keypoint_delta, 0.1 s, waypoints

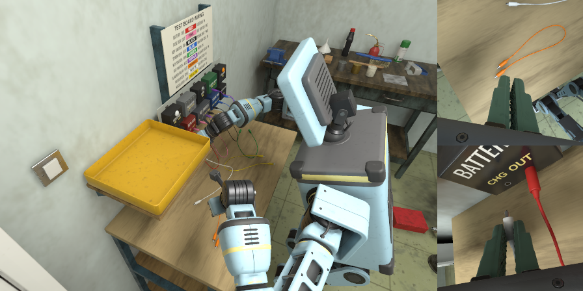R -131 809 894, -75 66 -10, 36 53 77, 11. L 15 705 486, -17 90 41, 92 0 39, 4. Base. Camera 981, 0 66 75, 100 -1 0

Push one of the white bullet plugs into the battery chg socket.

R478504519503505507495494491 L500500501504500501496500497 B500500500
